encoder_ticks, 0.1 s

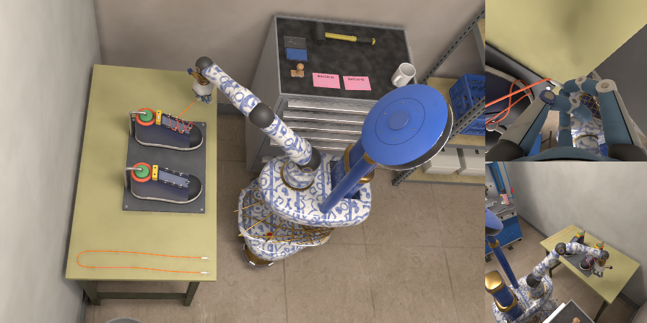R joints 6 44 -45 71 27 79 118, 516 -284 97, -7 -1 -100, -97 -24 7, 12, tips 0 28 101, 7 1 134, -7 1 134. Torso joints 402. Base. Camera 627 930 1962, -14 -44 -89, -99 -2 17
2112,2546,1535,2851,2351,2951,3390,12,0,28,101,7,1,134,-7,1,134,402,0,0,2048

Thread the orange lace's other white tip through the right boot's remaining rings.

2120,2555,1542,2907,2359,2890,3361,8,0,28,101,-3,-1,127,4,-1,127,402,0,0,2048
